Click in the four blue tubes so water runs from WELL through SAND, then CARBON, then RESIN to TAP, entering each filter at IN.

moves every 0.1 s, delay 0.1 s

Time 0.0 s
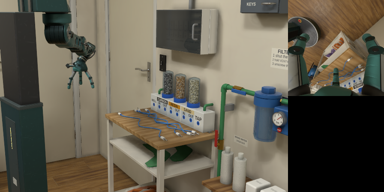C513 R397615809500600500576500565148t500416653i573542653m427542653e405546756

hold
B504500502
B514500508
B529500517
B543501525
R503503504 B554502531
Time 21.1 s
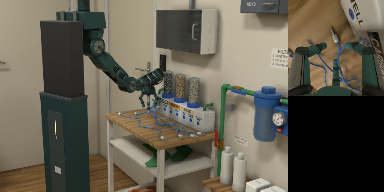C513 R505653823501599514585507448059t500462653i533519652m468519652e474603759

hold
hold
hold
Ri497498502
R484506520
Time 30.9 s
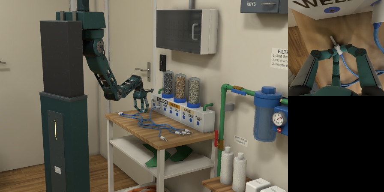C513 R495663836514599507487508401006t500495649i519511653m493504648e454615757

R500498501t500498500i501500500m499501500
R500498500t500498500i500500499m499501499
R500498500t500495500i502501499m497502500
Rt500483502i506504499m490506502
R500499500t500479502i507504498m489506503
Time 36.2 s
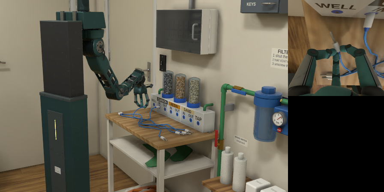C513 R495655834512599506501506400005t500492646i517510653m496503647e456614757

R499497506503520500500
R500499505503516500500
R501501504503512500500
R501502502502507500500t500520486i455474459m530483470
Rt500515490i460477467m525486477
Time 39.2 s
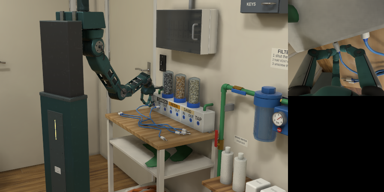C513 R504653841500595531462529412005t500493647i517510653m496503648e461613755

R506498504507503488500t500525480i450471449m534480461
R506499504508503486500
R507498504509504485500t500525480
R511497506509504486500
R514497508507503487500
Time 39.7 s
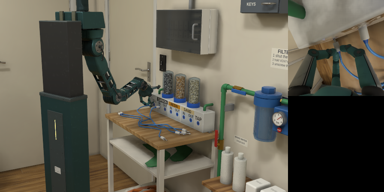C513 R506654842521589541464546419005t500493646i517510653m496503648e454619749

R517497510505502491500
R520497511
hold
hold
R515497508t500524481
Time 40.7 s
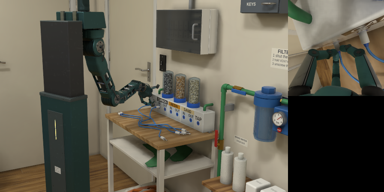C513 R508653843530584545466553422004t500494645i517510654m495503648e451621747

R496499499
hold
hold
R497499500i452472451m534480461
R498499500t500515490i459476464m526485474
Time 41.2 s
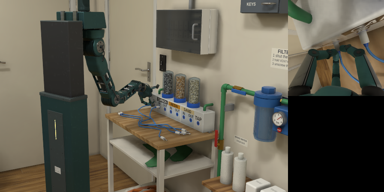C513 R508653843530584545467554422004t500494645i517510654m495503648e451621747

Rt500498501i481489488m505497495
R496499499t500485507i500500498m488507504
R493499497t500484507i502501499m485509504
R492500496i502501498m482510505
R494500497
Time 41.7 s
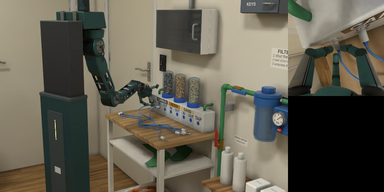C513 R506653842530584545467554422022t500481652i519511653m485508651e450621746

Rm497502501
Ri500500501m501499500
Ri500500501
R500499499499499500500t500496500i502501501m499501500
R496493498496495500500t500491500i507504500m493504500
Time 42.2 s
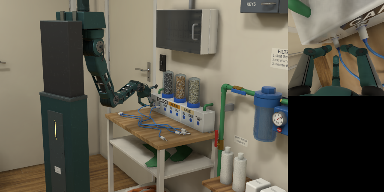C513 R506653842530584545467553422029t500478653i520511653m480512653e450622745

R491487497493490501500t500486500i512507500m489507500
R481486493489483501500m490506500
R470488489487477500500t500493500i507504500
R463491487487474500500
R461495486488474499500
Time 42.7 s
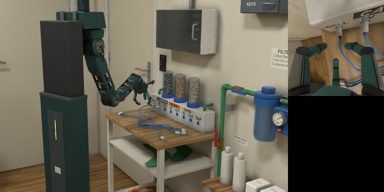C513 R496647838519591537490540409057t500463653i531518653m468518653e451621746

R462498484488473498500
R463499482489473498500
R465501481490472498500
R467503481491472498500
R470504481492472497500
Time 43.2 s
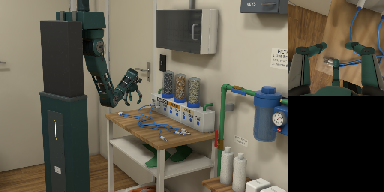C513 R477647829508596526537521409058t500463653i532519653m468519653e449622745

R472505482493473497500
R477509484493475498500
R482511487494478498500
R489512491496483499500
R493512495497488500500
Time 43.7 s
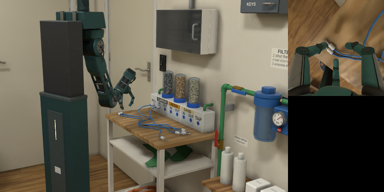C513 R465651820504598517573509432058t500463653i532519653m468519653e448622745

R497508498498494500500
R499503500499498500500
hold
hold
R500503502496497499500
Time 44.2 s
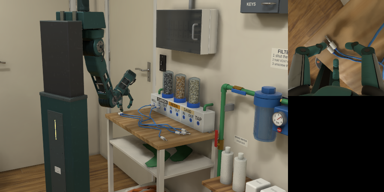C513 R464653819503599516578508438058t500463653i532519653m468519653e448622745

R500507505493494497500
R500509507491492497500
R499510506492492497500
R499511504495495498500
R500513501498498499500
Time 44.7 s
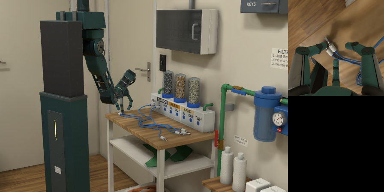C513 R463657822506600504585497447058t500463653i532519653m468519653e449619752

R500512500
R500510500
R501506500
R502503501
R506502503500499500500
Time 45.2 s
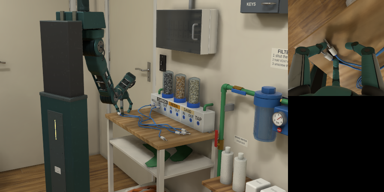C513 R464662822506600503585496448058t500463653i532519653m468518653e449619752

R510502505
R512501506
R511500506501500500500
R506499503502499501500
R501499500504498502500
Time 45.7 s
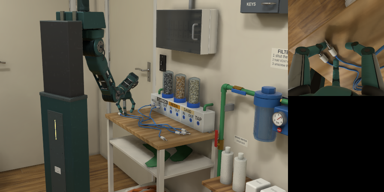C513 R468662824506600504586497449058t500462653i532519653m468519653e451617755

R495498496507496503500
R490497493509495504500
R492498494
R496499497502499501500
hold
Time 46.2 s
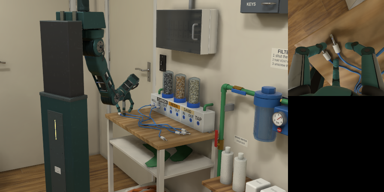C513 R465661822501599514589506454058t500462653i532519653m468519653e450620749

hold
R499500500501504500500t500503500i497498500m503498500
R498500499501507501500t500506500i495497500m505497500
R497501499501507501500
R498501500501506500500t500506500i495497500m505497500
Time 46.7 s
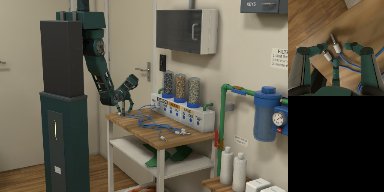C513 R465662822501599515585507449050t500467653i529517653m471517653e449621748

R499501500t500506500i495497500m505497500
Rt500506500i495497500m505497500
R500501500t500506500i495497500m505497500
R500501500t500506500i495497500m505497500
R500501500t500505500i495497500m505497500
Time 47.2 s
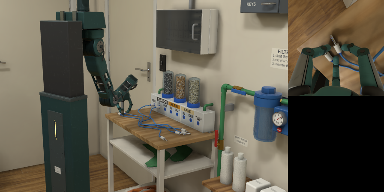C513 R464662822502599516583507445034t500476653i522513653m478513653e448622747

R500502500t500506500i495497500m505497500
Rt500505500i495497500m505497500
R500503500t500506500i495497500m505497500
R500504500t500506500i497498500m505497500
R500505500t500500499i500500499m504498500
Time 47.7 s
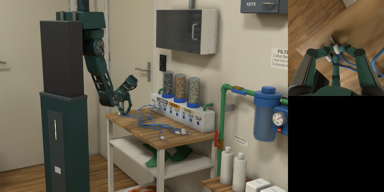C513 R464662822502599516583507445018t500484653i517510653m486508652e448622746

R499506500t500499499m504498500
R499507500t500510495i487492493m509495495
Rt500526486i468482478m526485480
R500506501t500536475i455474459m538478462
Rt500535472i453473452m539477457
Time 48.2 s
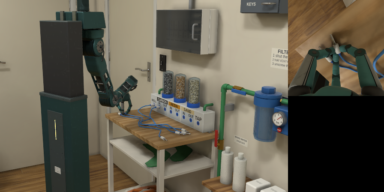C513 R464663822502599516583507445009t500491650i517510652m492505649e448622746

Rt500532474
R500505501m536479459
Rt500530476
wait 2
R502492502499502501500
R505477503499506501500
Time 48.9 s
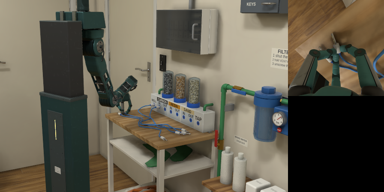C513 R464663822502599516583507445006t500494648i517510652m494504649e448622746

R512460503499512500500
R519452498499517500500
R526454492499522500500
R530462488498525500500
R532473487499526500500
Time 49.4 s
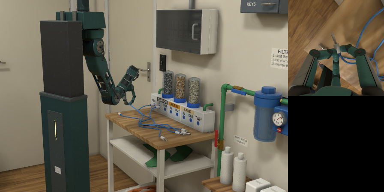C513 R472645821505599514568507427006t500494648i517510653m494504649e452619750

R532482486500527501500
R533489485500527501500
R533494485500527501500
R533499486501526501500
R534505486502526501500
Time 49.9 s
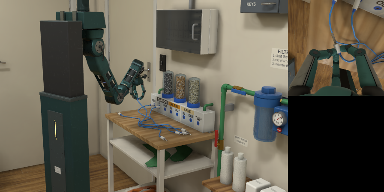C513 R489636814508599510527507404006t500494648i517510653m494504649e457618748

R536512486502527501500
R535520486502526500500
R532528488502523499500
R527533491501519499500
R518532494500513498500
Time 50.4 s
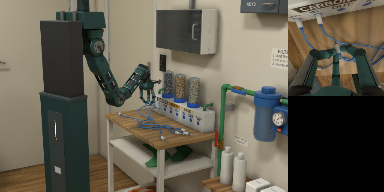C513 R507643808511599509481511402006t500494648i517510653m494504649e458620743

R510525498500508498500
R504515500
hold
hold
hold
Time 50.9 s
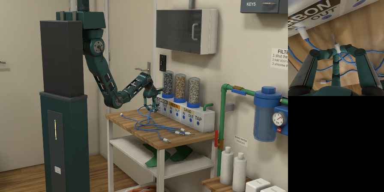C513 R512654806513599508468512406006t500494648i517510653m494504649e456622740

hold
R509499505501501498500
R517499509502501496500
R518499510502501497500
R513500507
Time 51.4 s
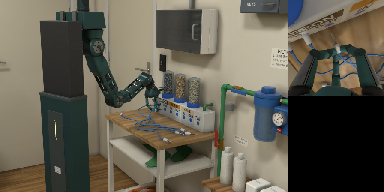C513 R517654808517598509468514406006t500494648i517510653m494504649e457621741

R510499505
R507499504
R506499503
R505500503
hold
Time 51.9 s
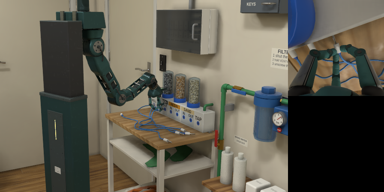C513 R521653811517598510468515407006t500494648i517510653m494504648e461619744

hold
hold
R502500501
R504500502500500499500
R506499503501500498500
R506499503503500495500
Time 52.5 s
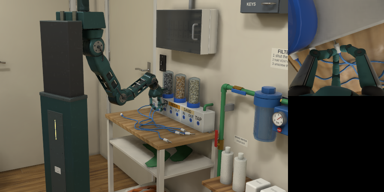C513 R522654812517598510468515407006t500494648i517510653m494504648e462618744

R506499503505500492500
R506499504506500488500
R507499504508500486500
R508497504508500485500
R511497506507500486500
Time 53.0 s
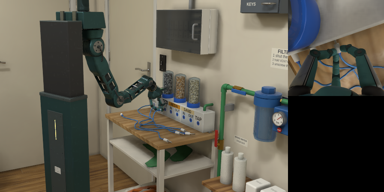C513 R524654813530594517470526408006t500494648i518510653m494504648e457621741

R515497508506500489500
R518497509505500492500
R521496510
R521496511
R514499507
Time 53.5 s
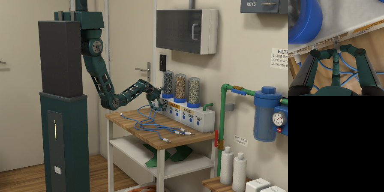C513 R526654814542588524474537411006t500495648i518510653m494504648e454623738

R507498503
R502498500
R499498498
R497498497
R497498497m536479460
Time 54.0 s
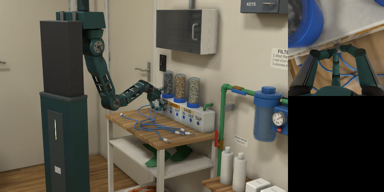C513 R526654814543587525474538411005t500495648i518510653m494504648e453624737

hold
R497498498
hold
Rt500528477i452472452m535480461
R498498499t500520485i460477467m527484474
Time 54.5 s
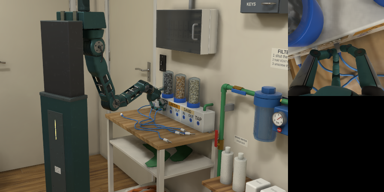C513 R526654814544586525475538411005t500495648i518510653m494504648e452624736

Rt500500498i481489489m506496495
Rt500485504i499499499m489506503
R497499498t500483505i502501499m486508504
R495499497m485509505
R493500496m491505503
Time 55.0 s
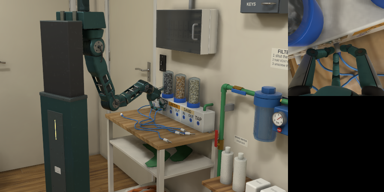C513 R526653813544586525475538411019t500483651i519511653m487507650e452624736

Rt500499500m498501501
hold
R500500500
hold
R500498499t500497500i502501500m498501499
R499490492499502502500t500491500i507504500m493504499
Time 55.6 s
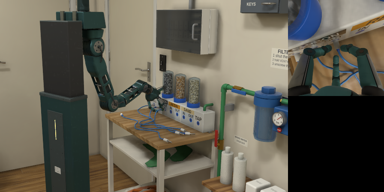C513 R524653813544586525475538411029t500478652i520511652m480512653e451625735

R500481483498505503500t500486500i512507500m489507500
R511479468497510505500t500488500m489506500
R524482455496514506500
R532487448496515507500
R533492446497515507500
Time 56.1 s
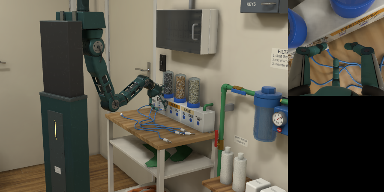C513 R528646800541590516462533414056t500463653i531518652m469518652e453625734

R532495445497514506500
R530497445497513506500
R528500444497513506500
R526501443498513506500
R524503441498513506500
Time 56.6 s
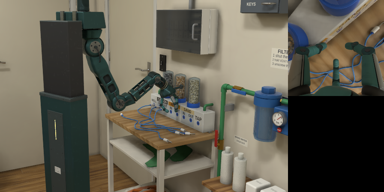C513 R544643771532595503438523425058t500462653i532518652m467519652e462623730

R521504440498513506500
R518506440499513506500
R515509440499513506500
R512511446499512506500
R508513454499511505500
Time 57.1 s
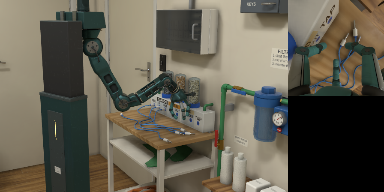C513 R555646740521598495420514441058t500462653i532518652m467519652e470620721

R505515468499509504500
R502515481499507503500
R500510492
hold
hold
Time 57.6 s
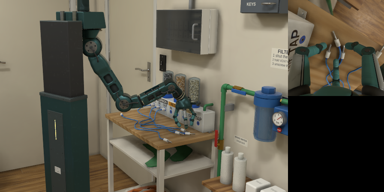C513 R557653725513599492412507453058t500462653i532518652m467519652e472620717

R500500500
R500501500500501500500t500503500i498499500m502499500
R502506499500503500500t500505500i496498500m504498500
R503511498500506500500t500505500
R503514497500506500500t500505500i496498500m504498500
